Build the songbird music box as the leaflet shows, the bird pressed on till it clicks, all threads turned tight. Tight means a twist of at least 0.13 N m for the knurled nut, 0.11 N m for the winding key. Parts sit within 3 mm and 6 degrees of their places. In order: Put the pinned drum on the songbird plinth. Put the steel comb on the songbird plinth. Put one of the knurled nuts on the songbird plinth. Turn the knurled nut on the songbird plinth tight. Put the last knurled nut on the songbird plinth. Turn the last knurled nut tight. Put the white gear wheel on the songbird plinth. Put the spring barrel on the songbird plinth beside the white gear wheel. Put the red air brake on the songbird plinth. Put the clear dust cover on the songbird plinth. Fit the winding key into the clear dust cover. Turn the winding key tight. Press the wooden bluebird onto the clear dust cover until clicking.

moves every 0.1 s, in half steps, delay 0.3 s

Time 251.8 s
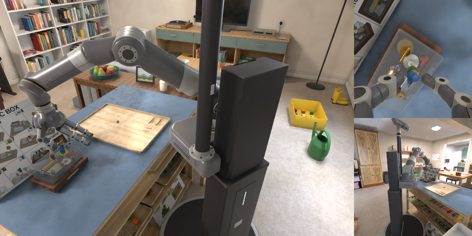C533 R377659442505600500599495515029t500473675i530625657m500525678r470624658e466554437

R543462504509444533500
R545460502513446533500
R543460502512456527500
R535468503511468521500
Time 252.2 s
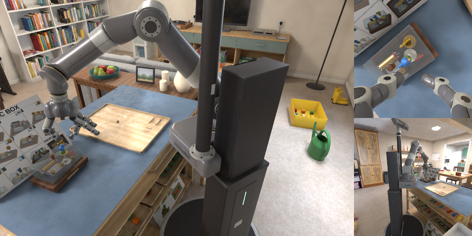C533 R386648442482598499585516551029t500473675i530625657m500525678r470624657e486534439

R518484501508482511500
R506494499
hold
hold
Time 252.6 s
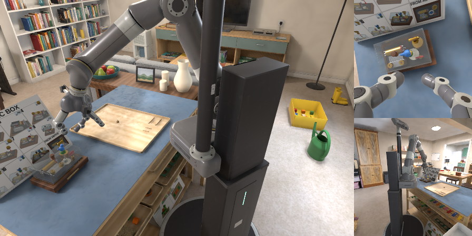C533 R394640443462592498557525578029t500473675i530625657m500525678r470624657e504523445

hold
hold
hold
hold
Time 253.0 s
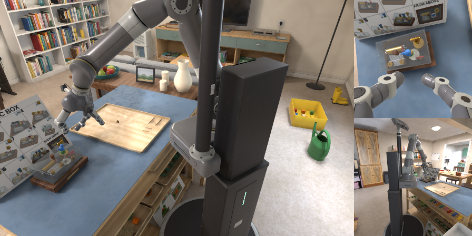C533 R395639443461592498555525580029t500473675i530625657m500525678r470624657e506522445

hold
hold
hold
hold
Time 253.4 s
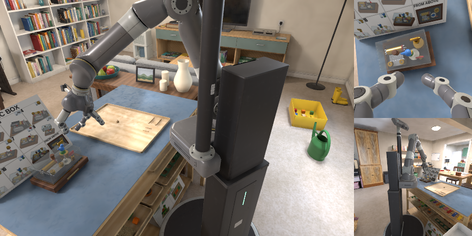C533 R395639443461592498555525579029t500473675i530625657m500525678r470624657e506522445

hold
hold
hold
hold
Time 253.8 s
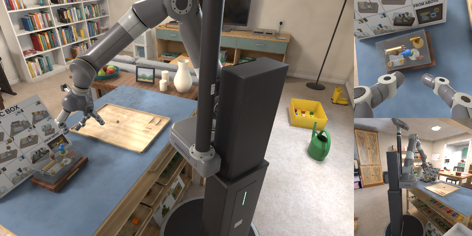C533 R395639443461592498555525579029t500473675i530625657m500525678r470624657e506522445

done
